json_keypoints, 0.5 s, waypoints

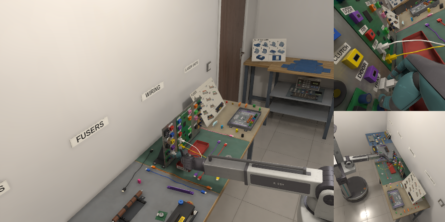R 860 -230 923, 89 -23 -40, -33 -92 -19, 18, tips 15 22 122, 15 74 123, 7 36 83, -9 32 80, -18 32 70. Base. Camera 373 1015 1964, 34 -81 -47, -93 -35 -6
{"arm": {"points": [753.3, -202.0, 970.8, 865.8, -212.5, 926.2, 853.2, -247.8, 918.9], "thumb": [15.2, 21.5, 122.0], "index": [15.1, 73.6, 123.0], "middle": [6.5, 35.7, 83.4], "ring": [-8.6, 31.9, 80.3], "little": [-17.8, 32.2, 70.4]}, "base": [0.0, 0.0, 0.000]}

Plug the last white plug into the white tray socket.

{"arm": {"points": [730.0, -208.8, 968.6, 840.9, -217.1, 920.5, 832.5, -249.1, 918.1], "thumb": [14.8, 25.6, 121.5], "index": [15.2, 68.6, 123.1], "middle": [6.5, 36.5, 86.2], "ring": [-8.6, 31.2, 78.0], "little": [-18.5, 32.5, 70.8]}, "base": [-0.3, 0.3, 0.000]}
